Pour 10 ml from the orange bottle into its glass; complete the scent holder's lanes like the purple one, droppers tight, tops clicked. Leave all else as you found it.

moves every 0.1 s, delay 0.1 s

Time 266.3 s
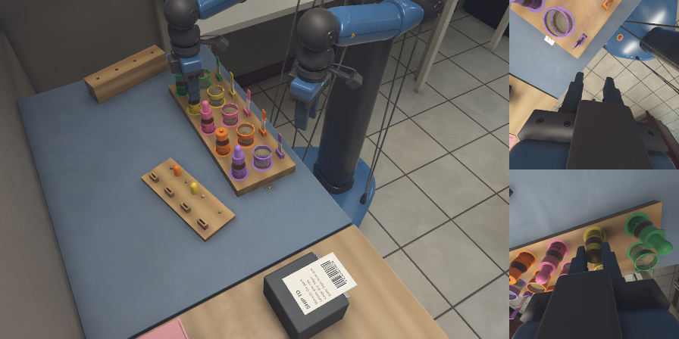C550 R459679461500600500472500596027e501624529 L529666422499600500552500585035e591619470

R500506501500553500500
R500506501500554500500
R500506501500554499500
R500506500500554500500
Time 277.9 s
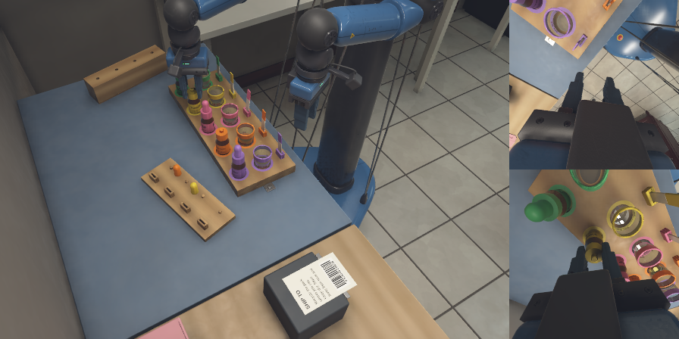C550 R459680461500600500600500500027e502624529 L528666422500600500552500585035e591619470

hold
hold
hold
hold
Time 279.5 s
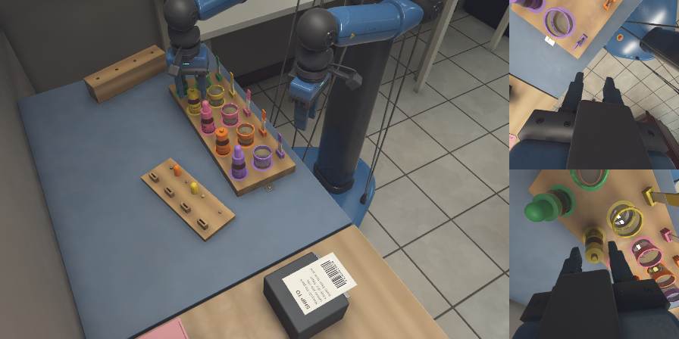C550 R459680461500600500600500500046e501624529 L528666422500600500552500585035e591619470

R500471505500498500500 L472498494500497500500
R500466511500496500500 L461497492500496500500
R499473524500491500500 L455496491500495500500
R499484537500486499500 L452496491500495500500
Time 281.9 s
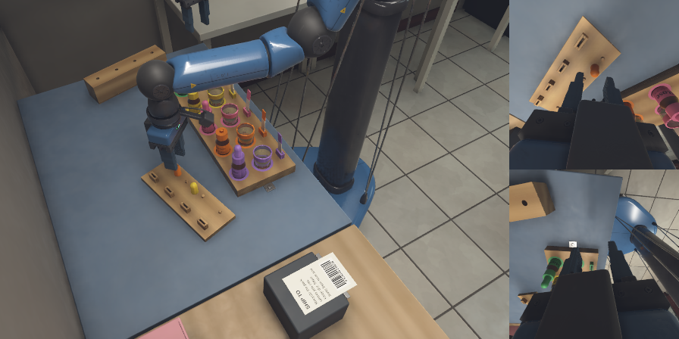C550 R458666520500600500571500571046e529623552 L454683408500600500527500596035e528617436

hold
hold
hold
hold
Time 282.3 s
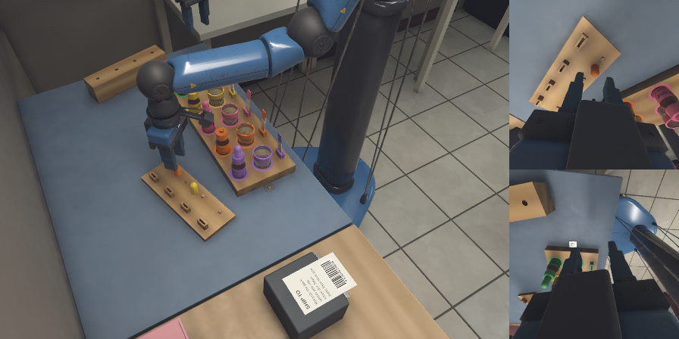C550 R458666520500600500571500571046e529623552 L454683408500600500527500596035e528617436

hold
hold
hold
hold
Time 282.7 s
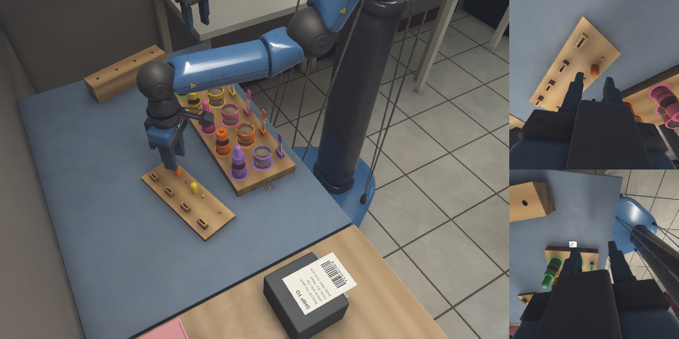C550 R458666520500600500571500571046e529623552 L454683408500600500527500596035e528617436

L500507501
L499514501
L499518501499499500500
L500519501
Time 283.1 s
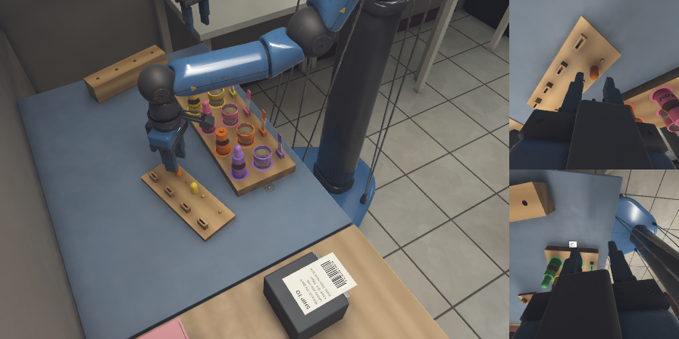C550 R458666520500600500571500571046e529623552 L454686408500600500527500596035e528617436

L500516500500500500500
L500511500
L500505500
hold
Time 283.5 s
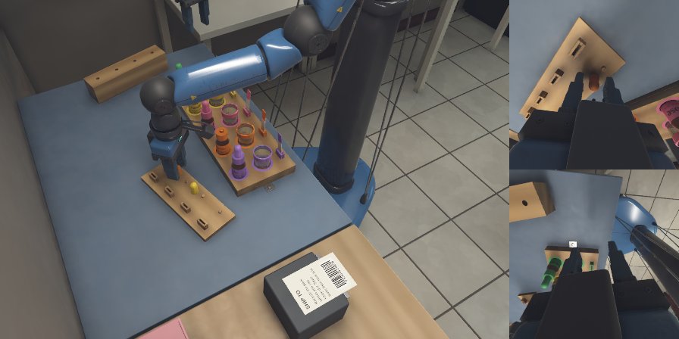C550 R458666520500600500571500571046e529623552 L453694408500600500526500597035e526616435

hold
L500500500500500500465
hold
hold
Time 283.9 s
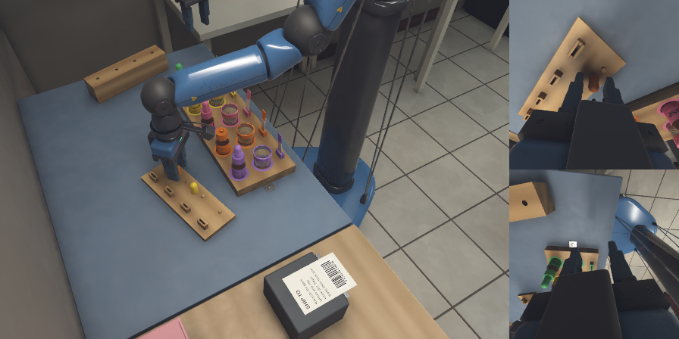C550 R458666520500600500571500571046e529623552 L454694408500600500526500597035e526616435

hold
hold
hold
hold
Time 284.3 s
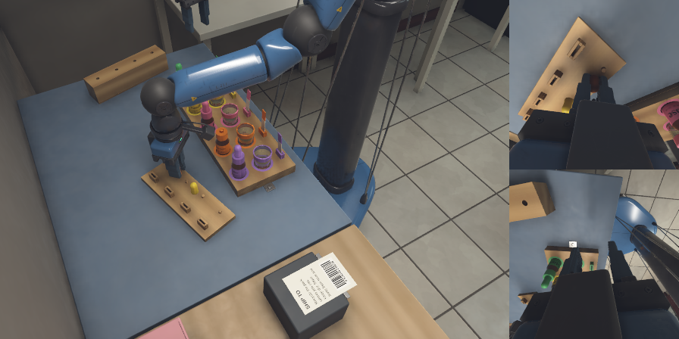C550 R458666520500600500571500571046e529623552 L453694408500600500526500597016e526616435

hold
hold
hold
hold
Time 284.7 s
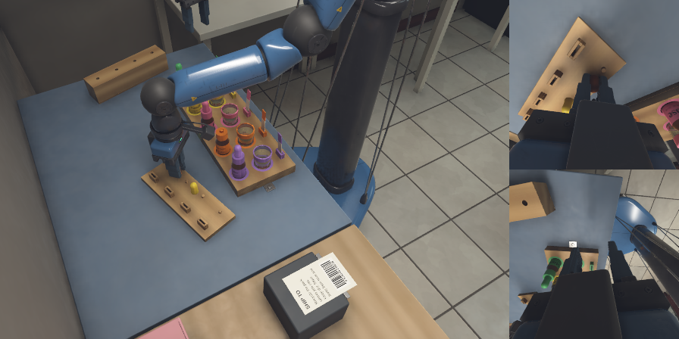C550 R458666520500600500571500571046e529623552 L453694408500600500526500597016e526616435

hold
hold
hold
hold
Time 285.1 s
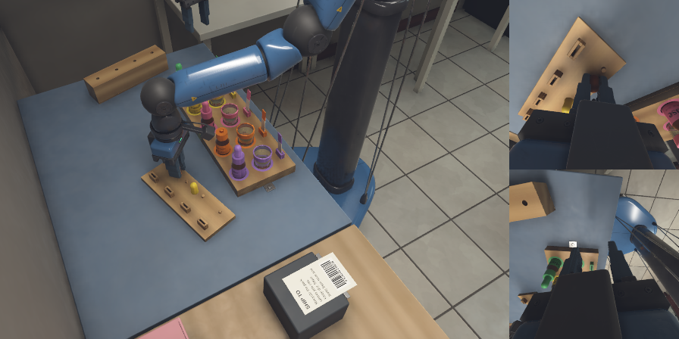C550 R458666520500600500571500571046e529623552 L453694408500600500526500597016e526616435

hold
hold
hold
hold
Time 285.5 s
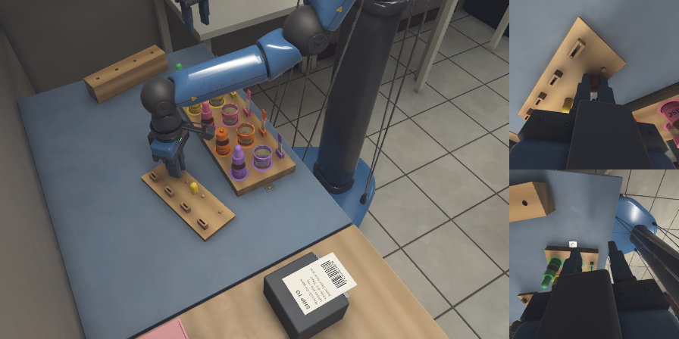C550 R458666520500600500571500571046e529623552 L453694408500600500526500597016e526616435

hold
hold
hold
hold
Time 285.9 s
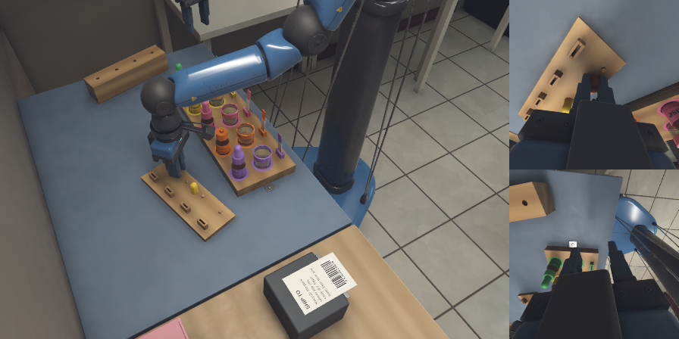C550 R458666520500600500571500571046e529623552 L453694408500600500526500597016e526616435

hold
L501493500
L502484501
L506475504
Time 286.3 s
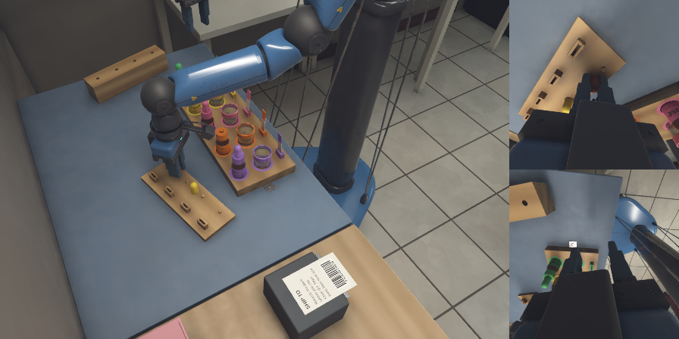C550 R458666520500600500571500571046e529623552 L453693408500600500526500597016e526616436

L512469507
L520467512
L528469517
L533472520
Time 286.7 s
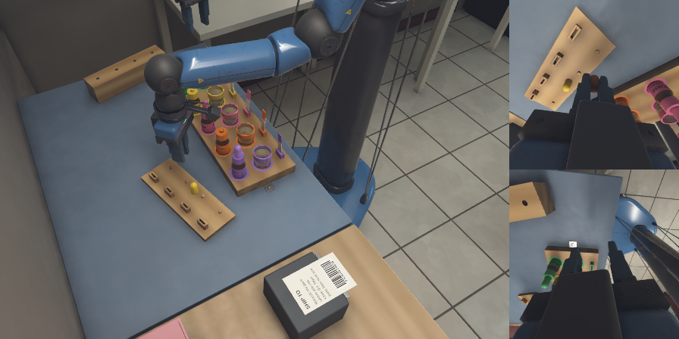C550 R458666520500600500571500571046e529623552 L458680411500600500526500597016e534620439

L534476521
L534483521
L531490519
L523496514
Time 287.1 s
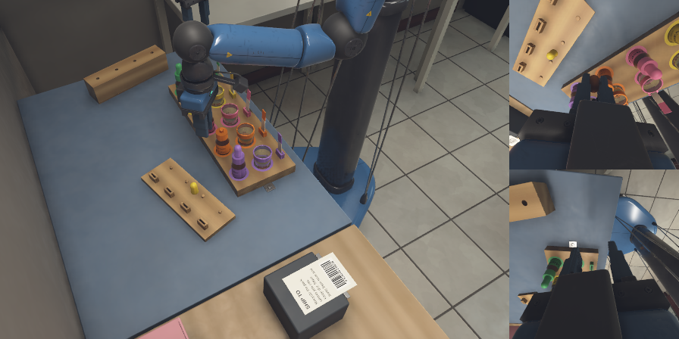C550 R458666520500600500571500571046e529623552 L473670420499600500526501597016e548624445

L515499509
L508500505
hold
hold
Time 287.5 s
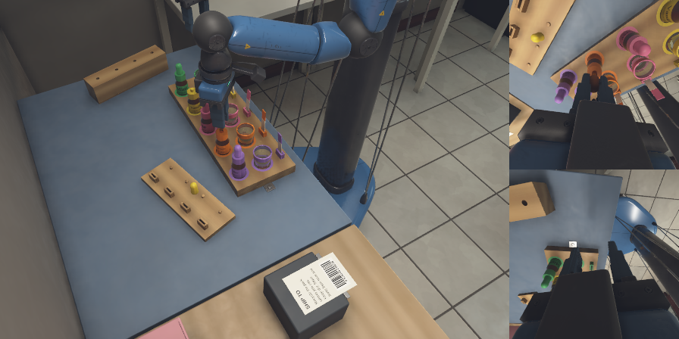C550 R458666520500600500571500571046e529623552 L480668424500600500526500597016e555625447

hold
hold
hold
hold
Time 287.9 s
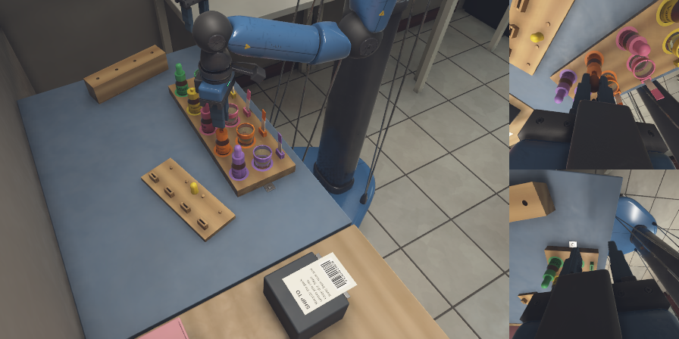C550 R458666520500600500571500571046e529623552 L480668424500600500526500597016e555625447

hold
hold
hold
L500500500
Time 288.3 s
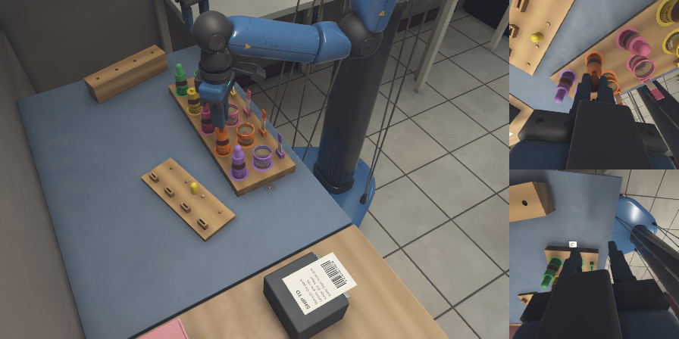C550 R458666520500600500571500571046e529623552 L480668424500600500526500597016e555625447

hold
hold
hold
L500504500
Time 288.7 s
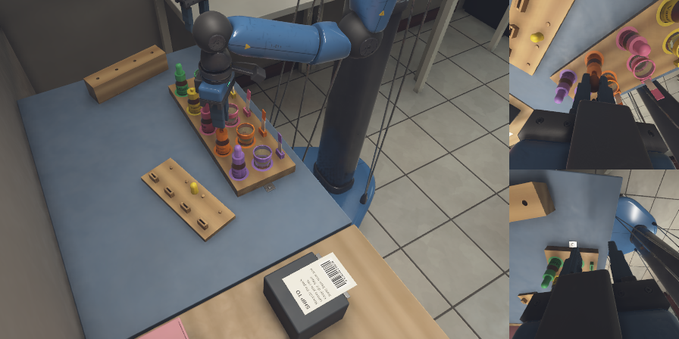C550 R458666520500600500571500571046e529623552 L480669424500600500526500597016e555625447

L500508500
L500509500
L500509500
L501509500
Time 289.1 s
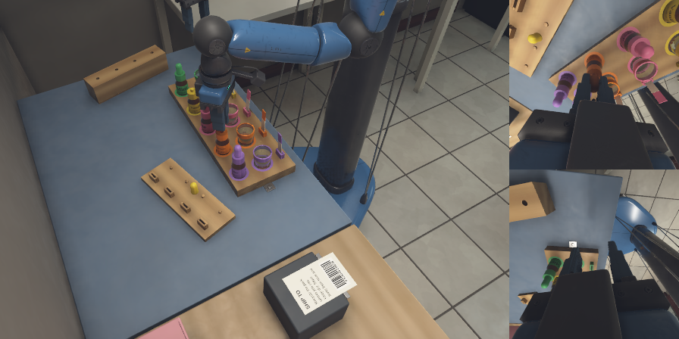C550 R458666520500600500571500571046e529623552 L480671424500600500526500597016e555625447

L501508500
L500508500
L500508500
L500511500
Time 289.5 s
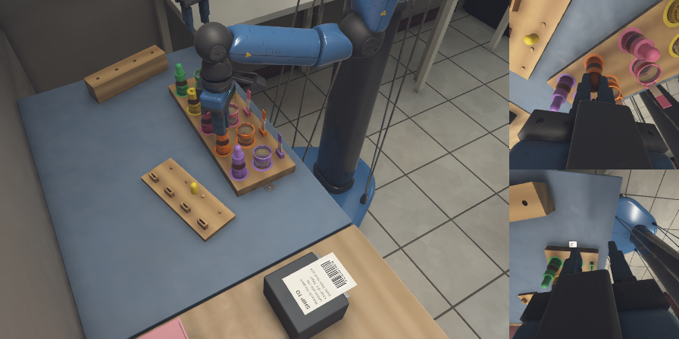C550 R458666520500600500571500571046e529623552 L480674424500600500526500597016e556625447

L500513500
L500513500
hold
hold
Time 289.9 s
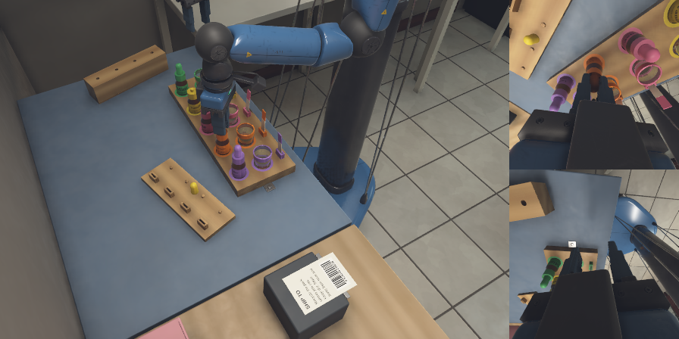C550 R458666520500600500571500571046e529623552 L480674425500600499526501597016e556625447

hold
hold
hold
hold
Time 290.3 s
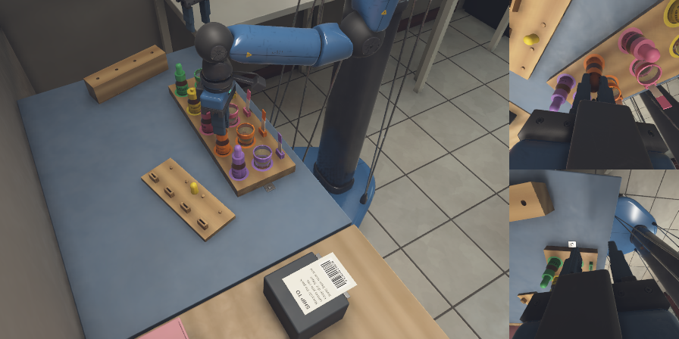C550 R458666520500600500571500571046e529623552 L480674425500600499526501597016e556625447

L500509500
L500506500
L500503500
L500501500
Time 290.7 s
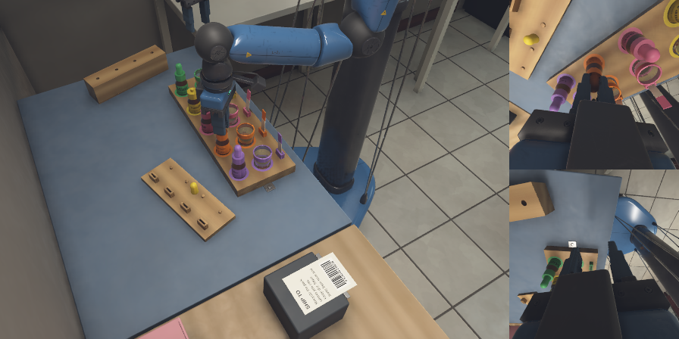C550 R458666520500600500571500571046e529623552 L480674425500600500526500597016e556625447

L500500500
hold
hold
hold
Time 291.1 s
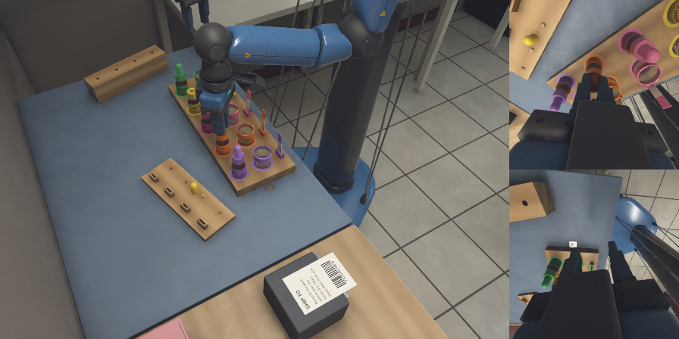C550 R458666520500600500571500571046e529624552 L480674424500600500526500597016e556625447

hold
hold
L500500500500500500520
hold
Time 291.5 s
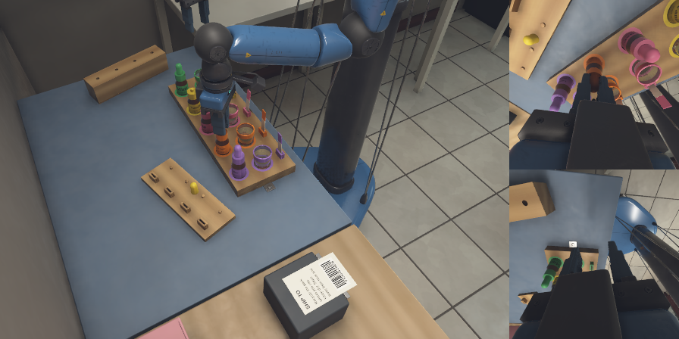C550 R458666520500600500571500571046e529623552 L480674424500600500526500597016e556625447

hold
hold
hold
hold
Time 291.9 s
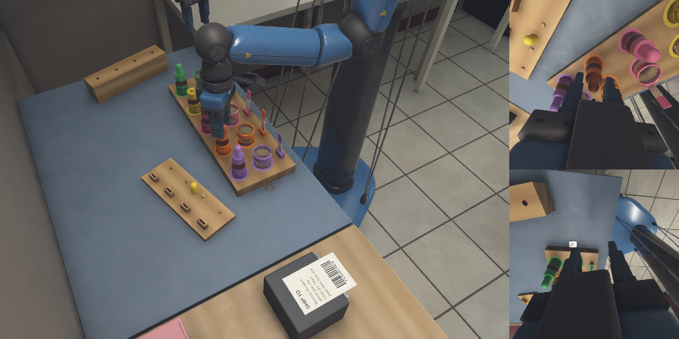C550 R458666520500600500571500571046e529623552 L480674424500600500526500597036e556625447

hold
hold
hold
hold
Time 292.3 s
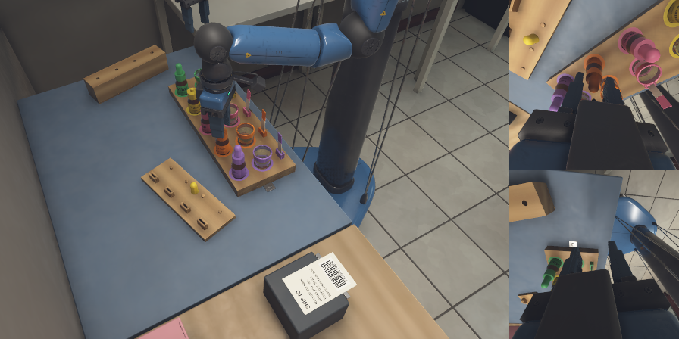C550 R458666520500600500571500571046e529623552 L480674424500600500526500597036e556625447

hold
hold
hold
hold
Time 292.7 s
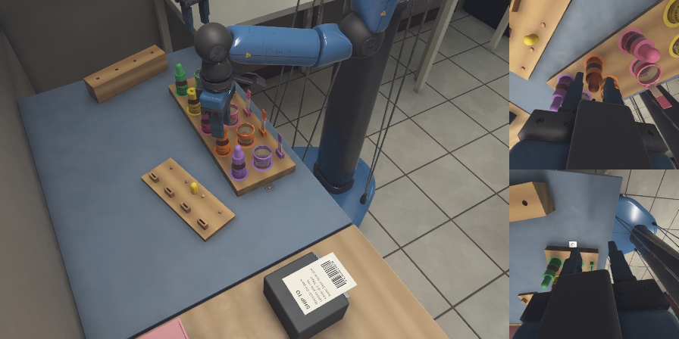C550 R458666520500600500571500571046e529623552 L480674424500600500526500597036e556625447

hold
hold
L500493500
L500484500
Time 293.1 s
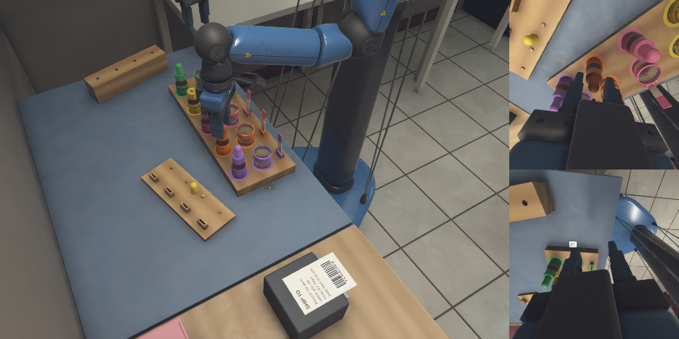C550 R458666520500600500571500571046e529623552 L480674424500600500526500597036e556625447

L499475497
L497472494
L493479486
L489492478
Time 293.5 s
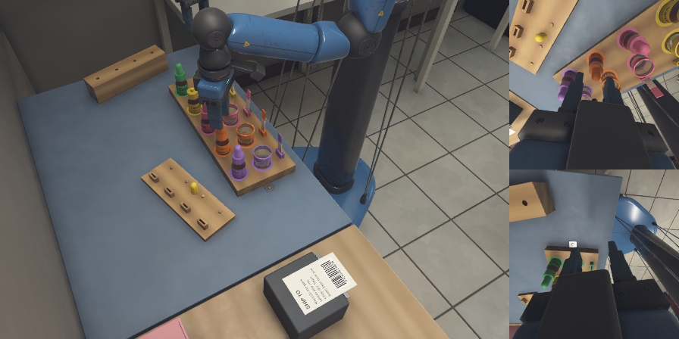C550 R458666520500600500571500571046e529623552 L480665423500600500526500597036e554625447

L485508471
L482519466
L482527465
L483531467
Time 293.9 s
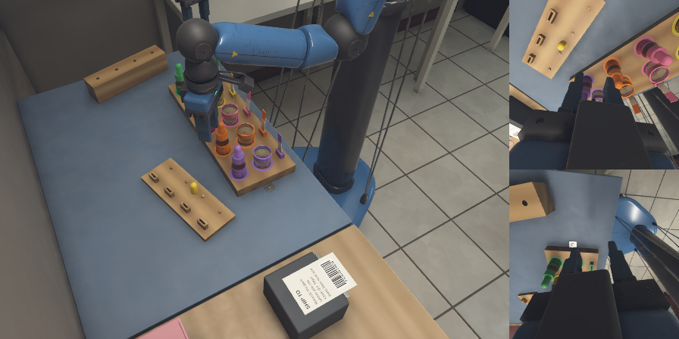C550 R458666520500600500571500571046e529623552 L473667411500600500526500597036e545623442

L486531470
L487527474
L490520482
L494513488
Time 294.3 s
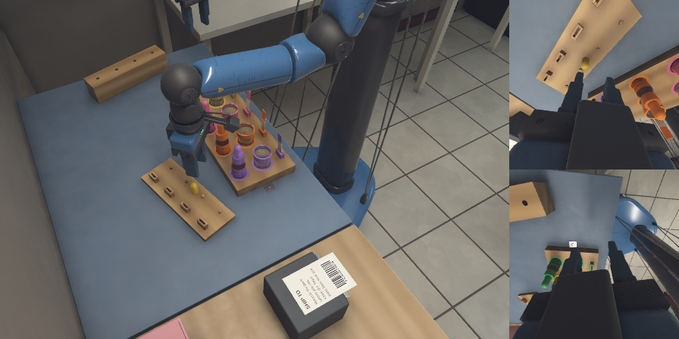C550 R458666520500600500571500571046e529623552 L467680398501600500526499597036e537620435

L498506495
L499501499
hold
hold
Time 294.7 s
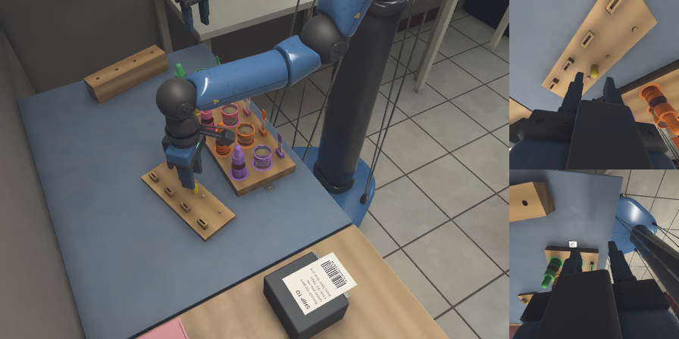C550 R458666520500600500571500571046e529623552 L465683394500600500526500597036e535619433

hold
hold
hold
hold
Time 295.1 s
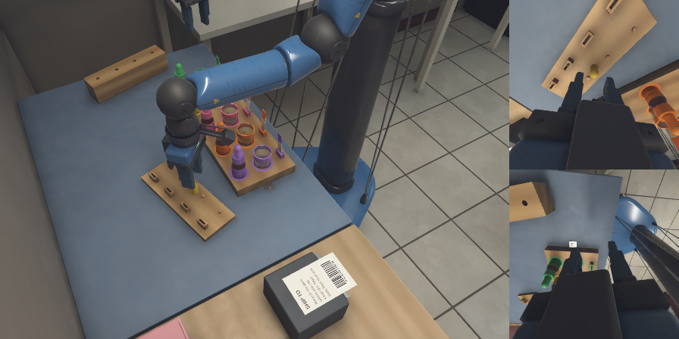C550 R458666520500600500571500571046e529623552 L465683395500600500526500597036e535619433

hold
hold
hold
hold
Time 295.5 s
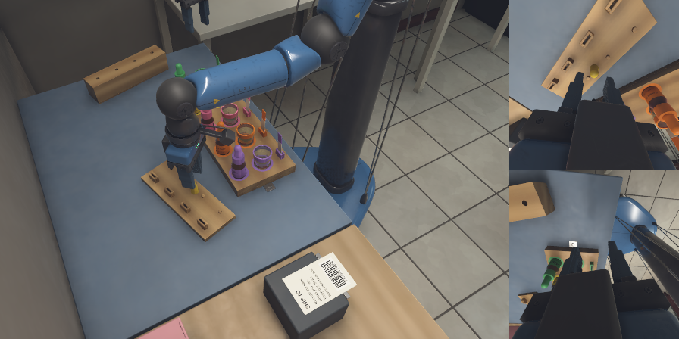C550 R458666520500600500571500571046e529623552 L465683395500600500526500597036e535619433

hold
hold
hold
hold
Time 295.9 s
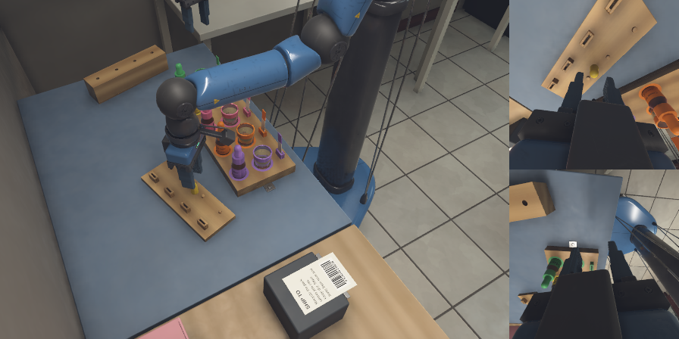C550 R458666520500600500571500571046e529623552 L465683395500600500526500597036e535619433

hold
L500506500
L500514500
L499518500
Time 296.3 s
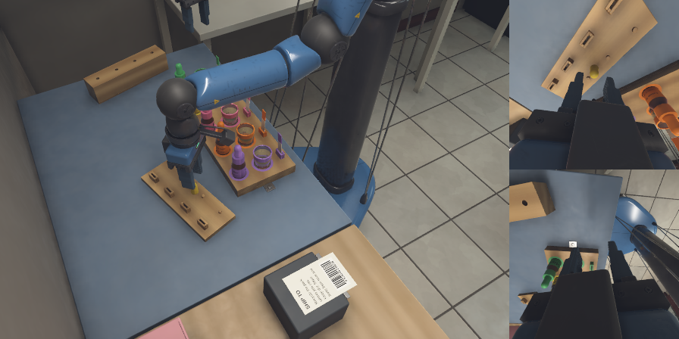C550 R458666520500600500571500571046e529623552 L465685395500600500526500597036e535619433

L500519500
L500516500
L500511500
L500505500
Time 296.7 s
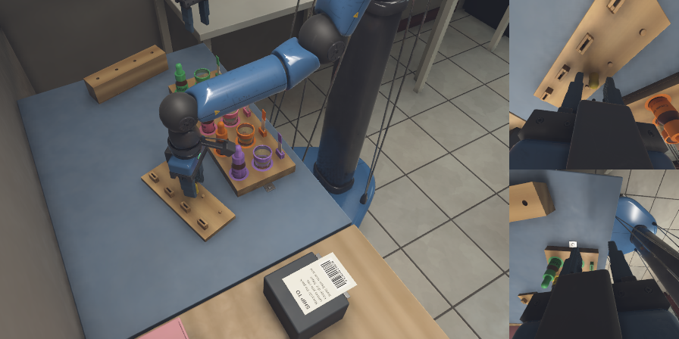C550 R458666520500600500571500571046e529623552 L465693395500600500526500597036e534619433

hold
hold
L500500500500500500465
hold
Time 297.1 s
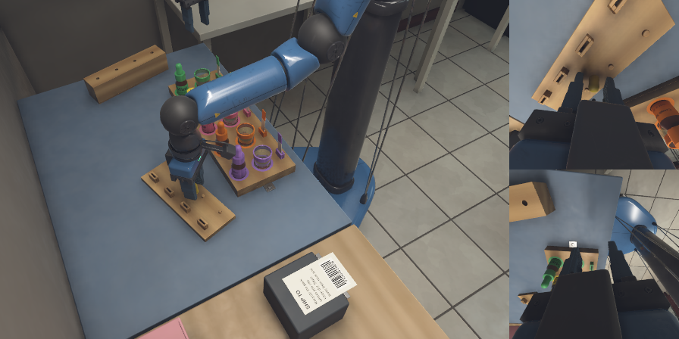C550 R458666520500600500571500571046e529623552 L465694395500600500526500597036e533618433

hold
L500499500
hold
hold
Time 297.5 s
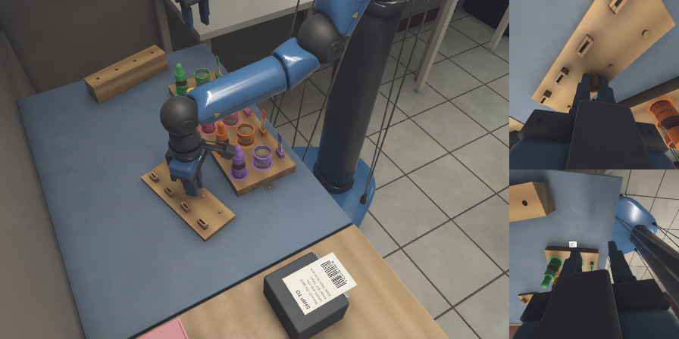C550 R458666520500600500571500571046e529623552 L465694395500600500526500597016e533618433

hold
hold
hold
hold
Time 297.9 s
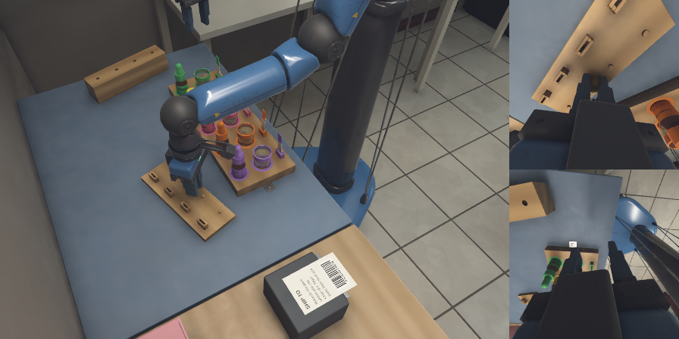C550 R458666520500600500571500571046e529623552 L465694395500600500526500597016e533618433

hold
hold
hold
hold
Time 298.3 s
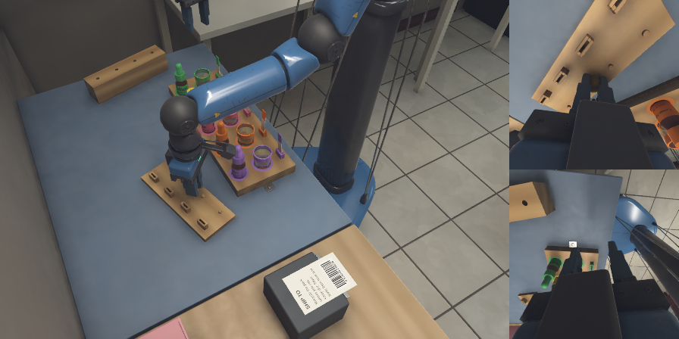C550 R458666520500600500571500571046e529623552 L465694395500600500526500597016e533618433

hold
hold
hold
hold
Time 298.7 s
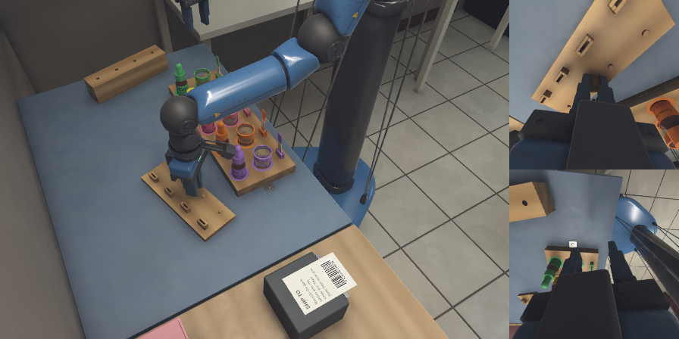C550 R458666520500600500571500571046e529623552 L465694395500600500526500597016e533618433

hold
hold
hold
hold
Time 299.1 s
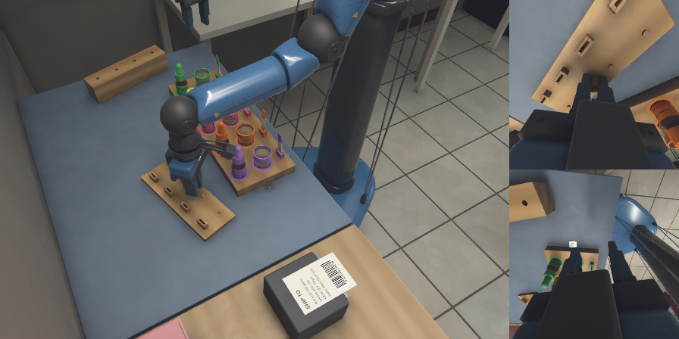C550 R458666520500600500571500571046e529623552 L465694395500600500526500597016e533618433

hold
hold
hold
L500492501
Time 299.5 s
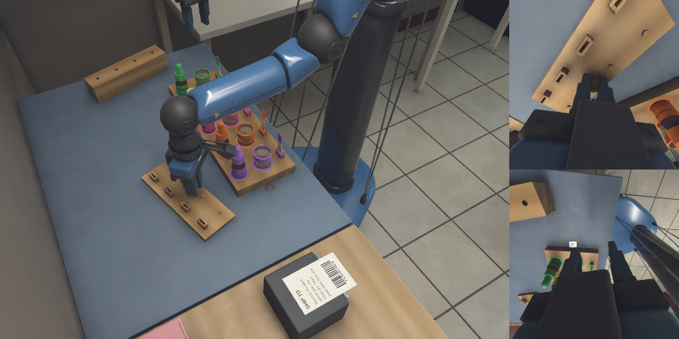C550 R458666520500600500571500571046e529623552 L465694395500600500526500597016e533618433

L500484503
L500475509
L499469518
L498469530
